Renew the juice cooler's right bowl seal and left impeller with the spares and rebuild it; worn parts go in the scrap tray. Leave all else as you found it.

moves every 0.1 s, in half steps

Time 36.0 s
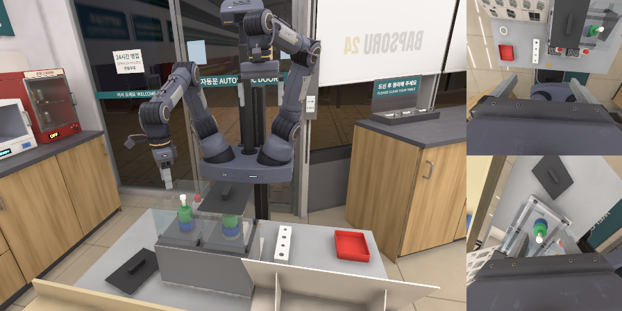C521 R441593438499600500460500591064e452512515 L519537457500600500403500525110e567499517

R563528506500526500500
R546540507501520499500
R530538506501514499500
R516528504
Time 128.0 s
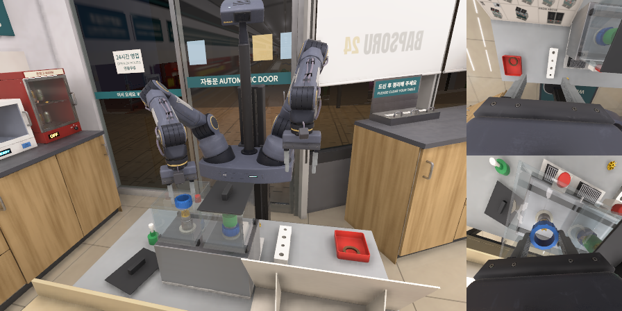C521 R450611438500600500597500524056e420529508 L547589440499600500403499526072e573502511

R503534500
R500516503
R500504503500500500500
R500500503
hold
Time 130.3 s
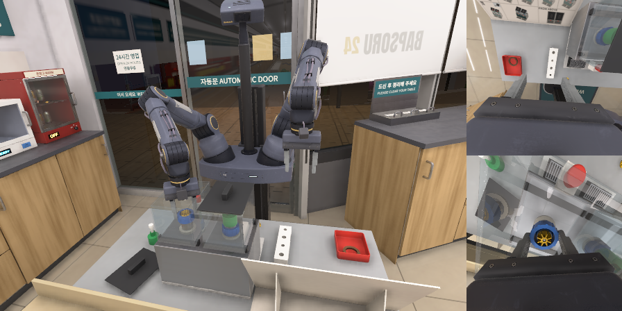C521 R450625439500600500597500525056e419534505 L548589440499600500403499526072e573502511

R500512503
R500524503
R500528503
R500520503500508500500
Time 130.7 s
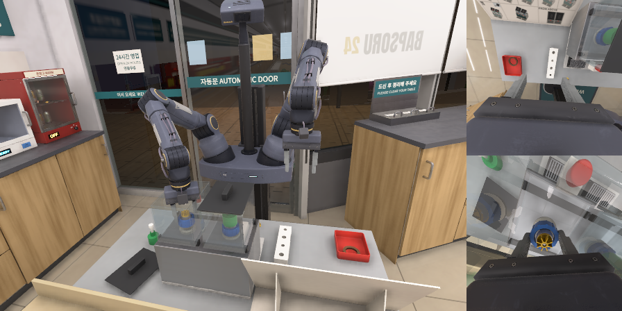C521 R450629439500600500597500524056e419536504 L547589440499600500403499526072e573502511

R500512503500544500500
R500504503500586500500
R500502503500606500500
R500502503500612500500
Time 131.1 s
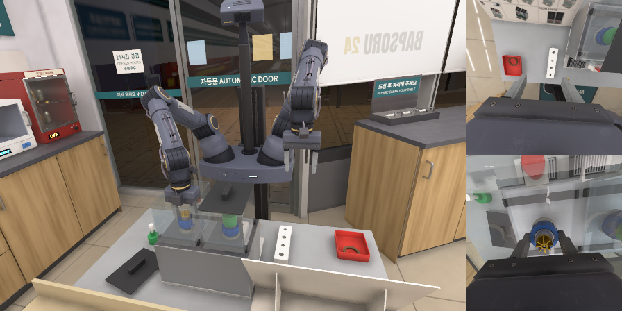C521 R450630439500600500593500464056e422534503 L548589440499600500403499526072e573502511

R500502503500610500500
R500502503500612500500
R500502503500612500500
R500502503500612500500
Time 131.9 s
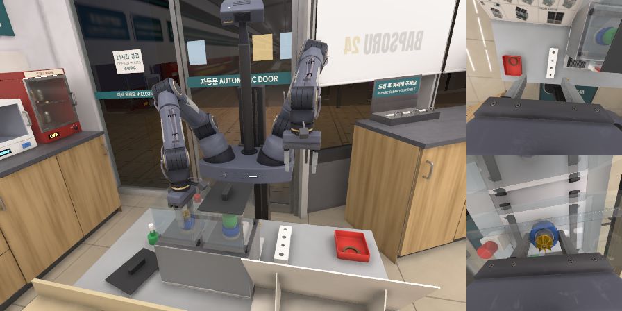C521 R449630439500600500459500409056e434527503 L548589440499600500403499526072e573502511

R500502503500610500500
R500502503500612500500
R500502503500612500500
R500502503500610500500
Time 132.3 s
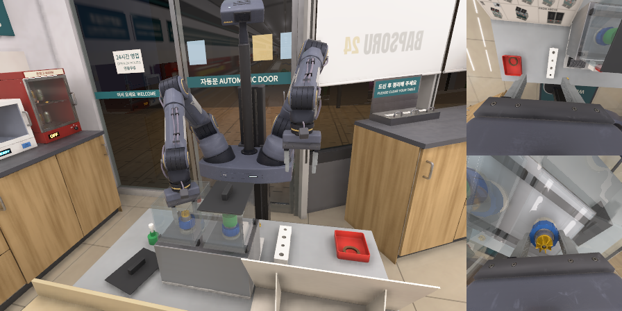C521 R450630439500600500409500458056e440525503 L548589440499600500403499526072e573502511

R500502503500612500500
R500502503500608500500
R500502503500610500500
R500502503500610500500
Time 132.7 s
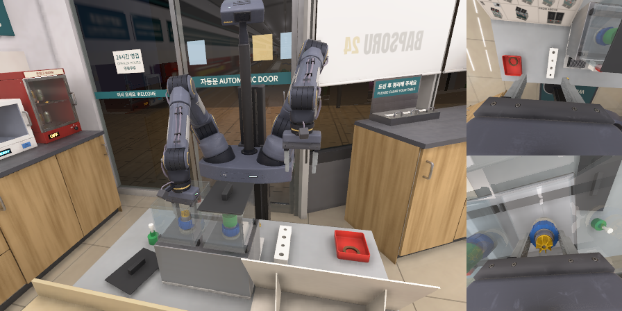C521 R450630439500600500411500546056e448523503 L548589440499600500403499526072e573502511

R500502503500612500500
R500502503500612500500
R500502503500610500500
R500502503500610500500
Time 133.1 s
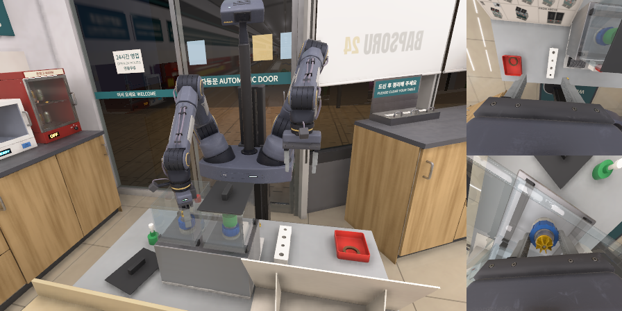C521 R450630439500600500473500596056e456523502 L548589440499600500403499526072e573502511

R500502503500610500500
R500502503500612500500
R500502503500610500500
R500502503500610500500
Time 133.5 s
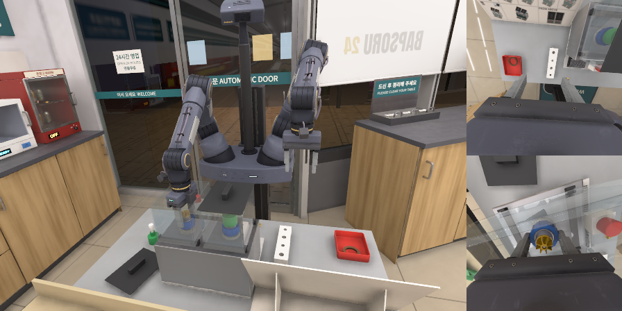C521 R450630439500600500552500586056e465525502 L548589440499600500403499526072e573502511

R500502503500610500500
R500502503500610500500
R500502503500610500500
R500502503500604500513
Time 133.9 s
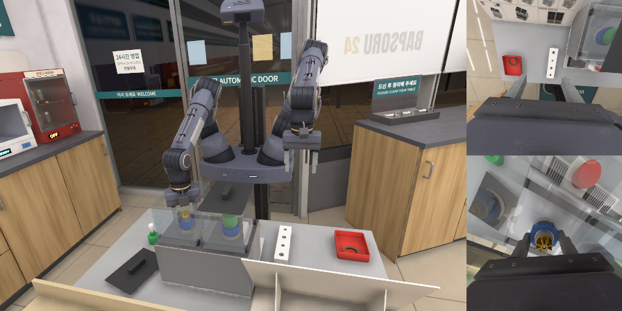C521 R450631439500600500598500522056e473527501 L548589440499600500403499526072e573502511

R500502503500566500500
hold
hold
hold
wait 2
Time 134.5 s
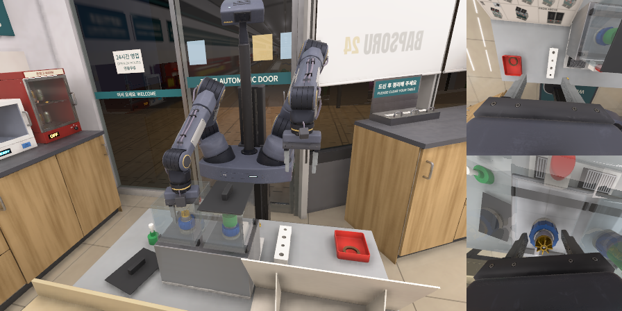C521 R450631439500600500600500503069e476529501 L548589440499600500403499526072e573502511

R500500503500456500500
R500500503500410500500
R499500501500392500500
R500500503500390500500
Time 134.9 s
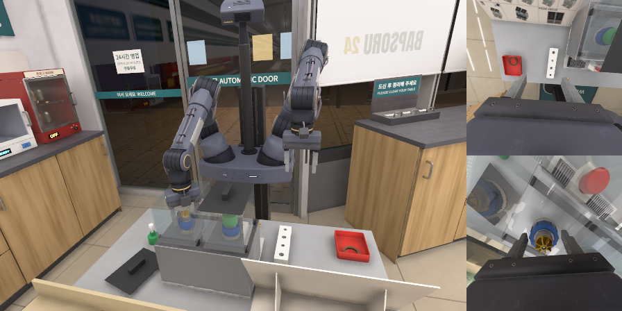C521 R450631439500600500586500551069e471527501 L548589440499600500403499526072e573502511

R500500503499388499500
R499500504499388499500
R497500503500390500500
R500500503500392500500
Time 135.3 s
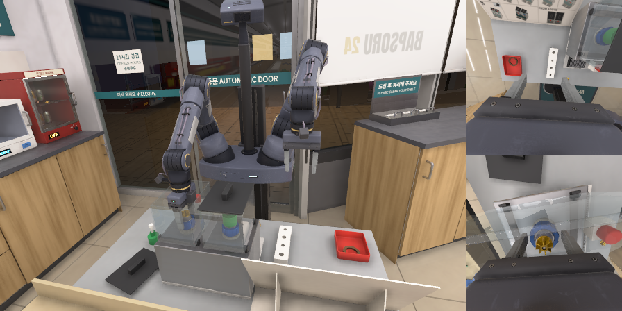C521 R450631439500600500522500598069e462524502 L548589440499600500403499526072e573502511

R500500503500390500500
R500498503500390500500
R500498503500388500500
R500500503500388500500
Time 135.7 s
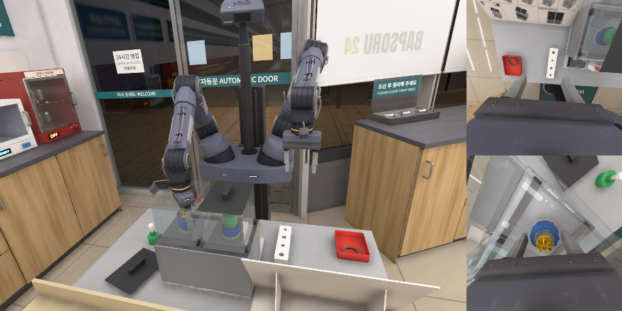C521 R450631439500600500443500582069e453523502 L548589440499600500403499526072e573502511

R499500504500392500500
R499500504500392500500
R500500503500392500500
R500500503500390500500
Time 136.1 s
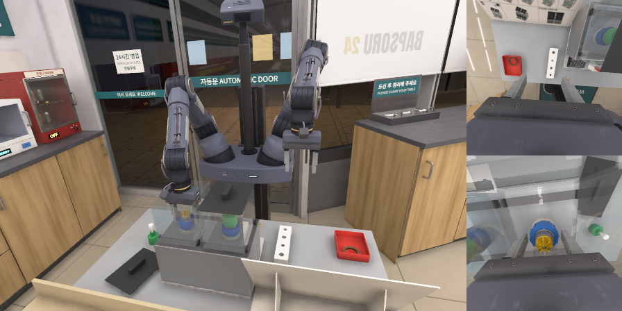C521 R450631439500600500401500517069e445524502 L548589440499600500403499526072e573502511

R500500503500390500500
R500500503500392500500
R500500503500390500500
R500500503500390500500
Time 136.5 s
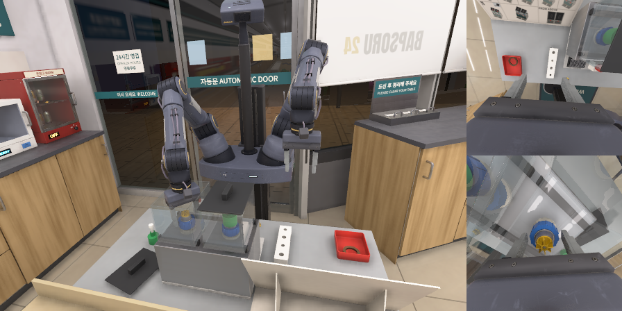C521 R450631439500600500420500440069e438526503 L548589440499600500403499526072e573502511

R500500503500392500500
R500500503500390500500
R500500503500390500500
R500500503499390499500
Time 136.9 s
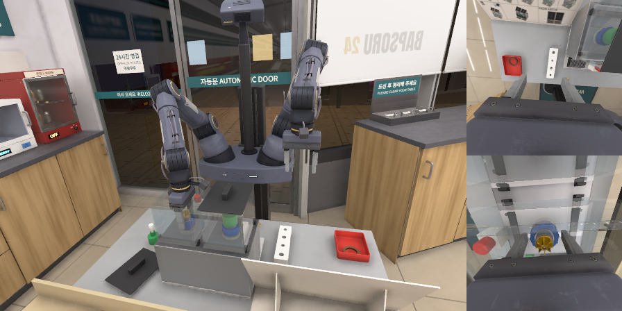C521 R450631439500600500489500401069e431528503 L548589440499600500403499526072e573502511

R500500503499392499500
R500502503500390500500
R500502503500388500500
R500500503500392500500
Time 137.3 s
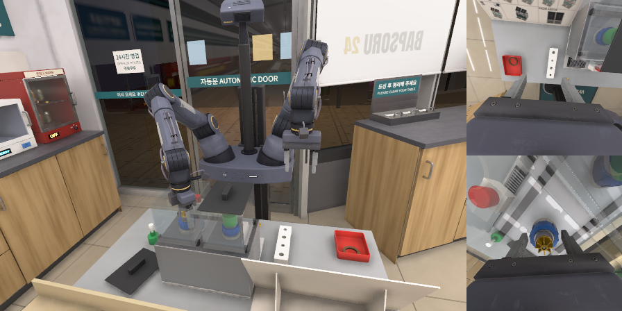C521 R450631439500600500564500423069e425532503 L548589440499600500403499526072e573502511

R500498503499390501500
R500500503499392501500
R500500503500388500500
R500500503500398500500
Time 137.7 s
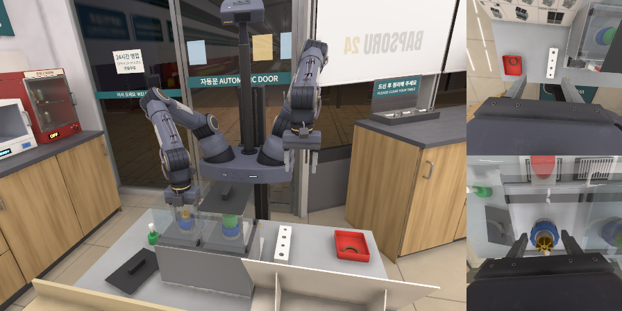C521 R450631439500600500600500493069e420536503 L548589440499600500403499526072e573502511

R500500503500436500500
R500500503500476500500
hold
R500500503500500500473
hold
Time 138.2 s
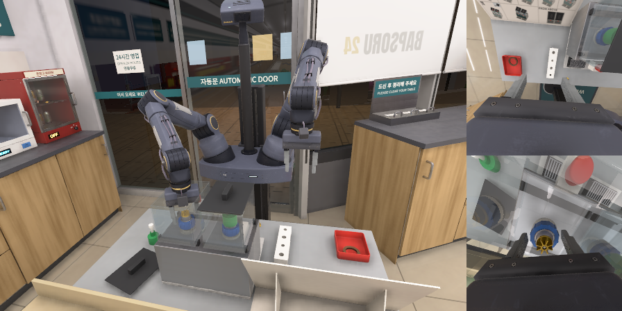C521 R449631439500600500598500522069e418537503 L547589440499600500403499526072e573502511

hold
hold
hold
hold
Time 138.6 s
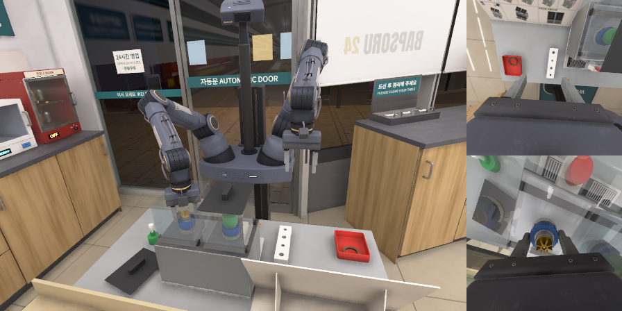C521 R450631439500600500598500522057e418537503 L548589440499600500403499526072e573502511

hold
hold
R500500503500546500500
R500500503500590500500
R500500503499608499500
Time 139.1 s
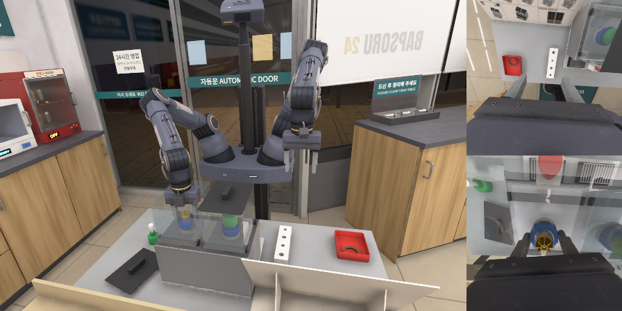C521 R450631439500600500598500480057e420535503 L548589440499600500403499526072e573502511

R500500503499610499500
R500500503500610500500
R500500503500610500500
R500500503499612499500
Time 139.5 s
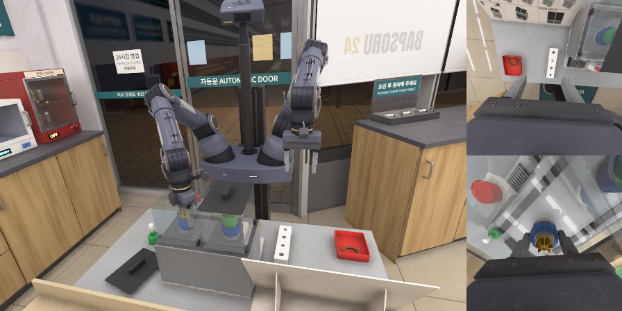C521 R450631439500600500553500415057e426531503 L548589440499600500403499526072e573502511

R500500503499610499500
R500500503500610500500
R500500503500610500500
R500500503500610500500
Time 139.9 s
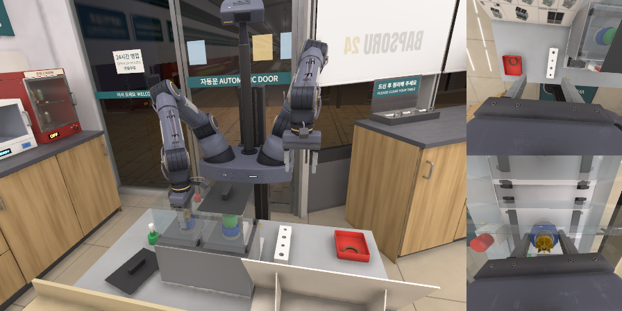C521 R450631439500600500475500403057e432528503 L548589440499600500403499526072e573502511

R500500503500610500500
R500500503499610501500
R500500503499610501500
R500500503500610500500
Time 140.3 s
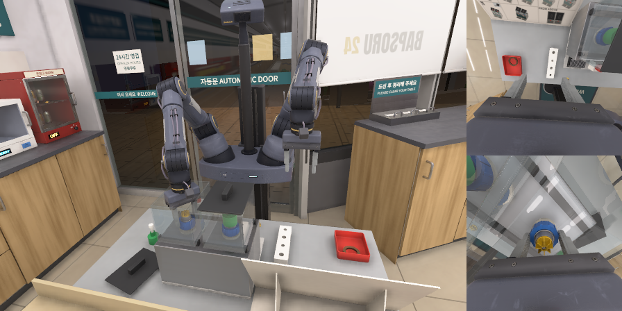C521 R450631439500600500413500451057e438526503 L548589440499600500403499526072e573502511

R500500503500610500500
R500500503499608501500
R500500503500612500500
R500500503500612500500
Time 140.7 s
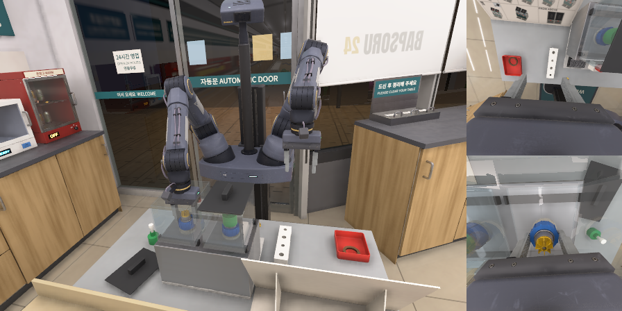C521 R450631439500600500404500529057e445524502 L548589440499600500403499526072e573502511

R500500503500610500500
R500500503500610500500
R500500503500610500500
R500500503500608500500
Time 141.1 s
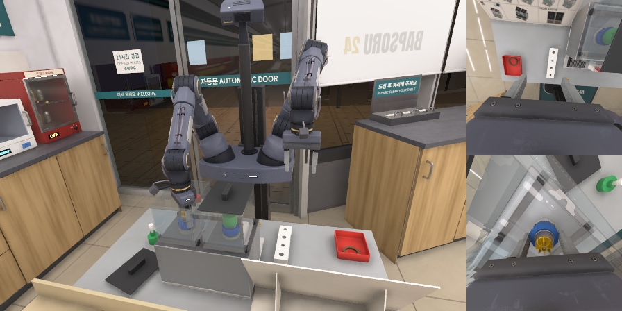C521 R449631439500600500456500590057e454524502 L548589440499600500403499526072e573502511

R500500503500608500500
R500500503500608500500
R500500503500612500500
R500500503500608500500
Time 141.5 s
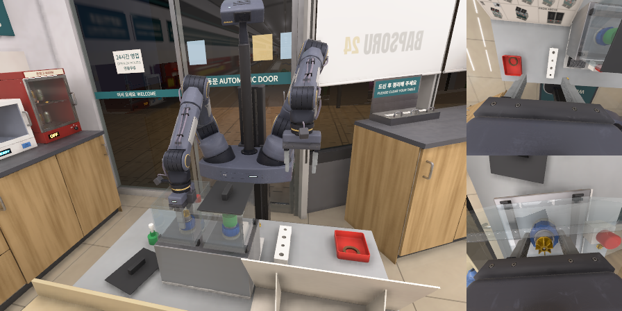C521 R449631439500600500534500594057e462524501 L548589440499600500403499526072e573502511

R500500503500610500500e545522487
R500500503500610500500
R500500503500610500500
R500500503500610500500
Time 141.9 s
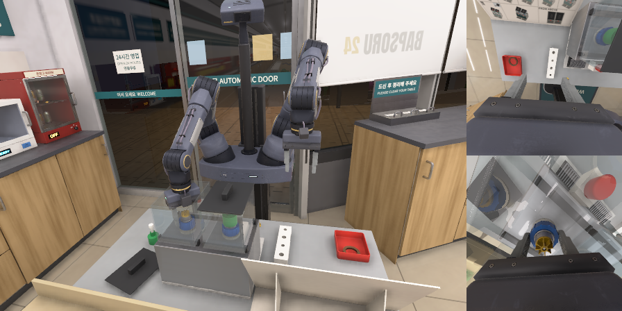C521 R449631439500600500591500541057e471527501 L548589440499600500403499526072e573502511

R501500501500604500512
R501500501500566500500
hold
L500500503
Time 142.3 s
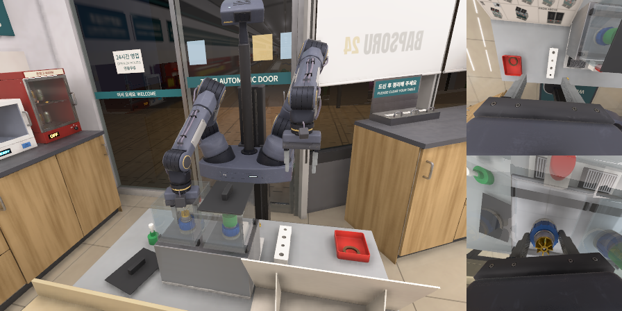C521 R450631439500600500600500502065e476529500 L548589440499600500403499526072e573502511

hold
hold
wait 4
R497500503
hold
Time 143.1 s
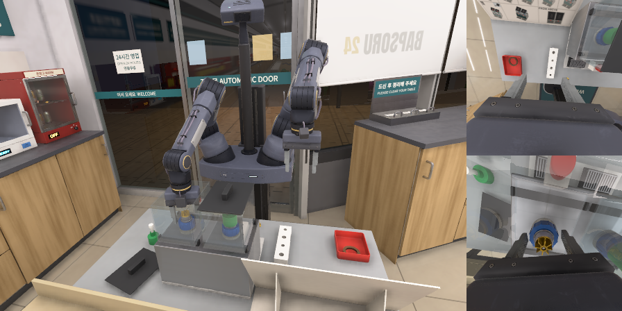C521 R450631439500600500600500503069e476529500 L548589440499600500403499526072e573502511

hold
hold
R499500504500456500500
R499500504500410500500
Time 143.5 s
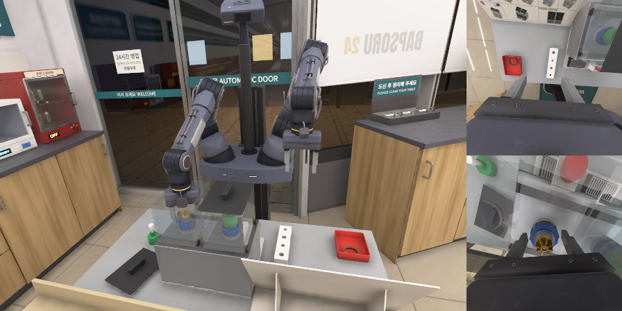C521 R449631439500600500597500524069e475529500 L548589440499600500403499526072e573502511

R499500504500390500500
R500500503500390500500
R499500501499392499500
R500500503500390500500
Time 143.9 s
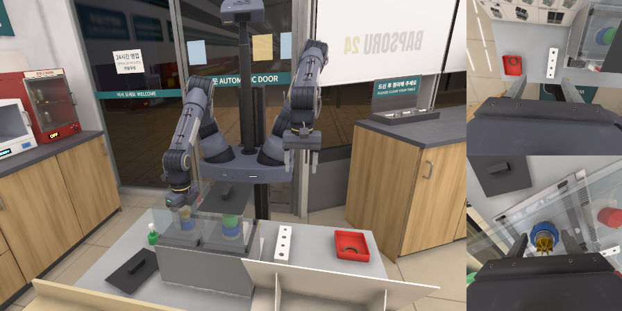C521 R449632439500600500550500587069e466525501 L548589440499600500403499526072e573502511

R500500503500392500500
R500498503500388500500
R497498503500392500500
R500500503500392500500
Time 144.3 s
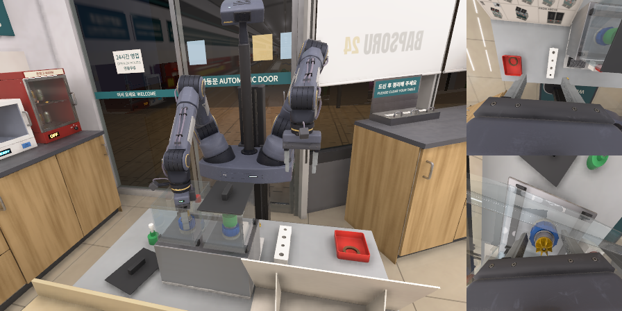C521 R449631439500600500472500596069e458524502 L548589440499600500403499526072e573502511

R500500503500392500500
R500500503500390500500
R500500503500390500500
R500500503500390500500
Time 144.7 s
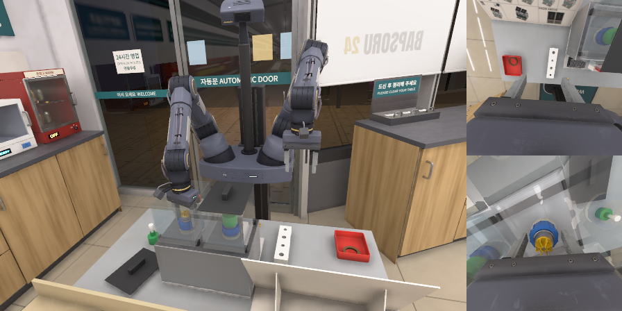C521 R449631439500600500411500546069e449524502 L548589440499600500403499526072e573502511

R500500503500390500500
R500500503500390500500
R500500503500388500500
R500500503500390500500
